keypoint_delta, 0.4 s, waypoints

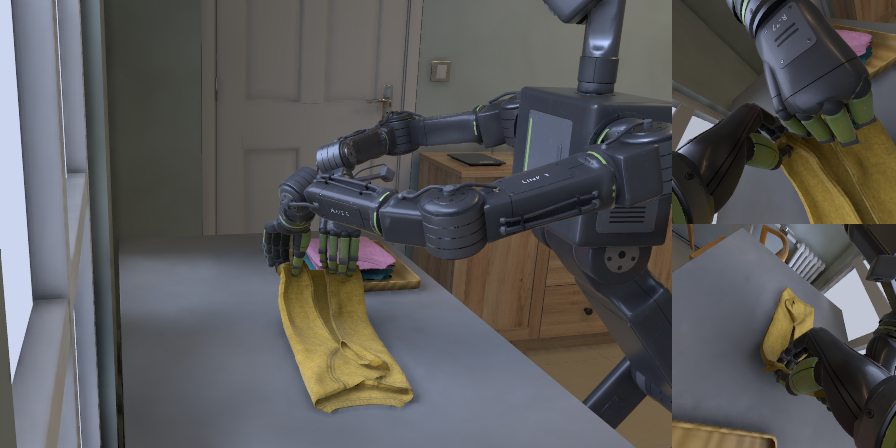R 40 461 1342, 1 100 0, 11 0 -99, 4, tips 16 39 123, 21 58 125, 4 58 124, -13 55 121, -28 57 110. L -60 460 1323, -2 99 11, 26 11 -96, 2, tips 16 -41 123, 22 -57 125, 4 -57 125, -13 -52 122, -28 -54 109. Base. Camera 1331, 1 27 96, 100 -4 0

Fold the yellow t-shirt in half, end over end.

R510460465501499506499501514t501509497i500494498m500499500r500500500l500500500 L510460470499500504501500496t501491497i499508497m500504498r500500500l500499500 B501500500
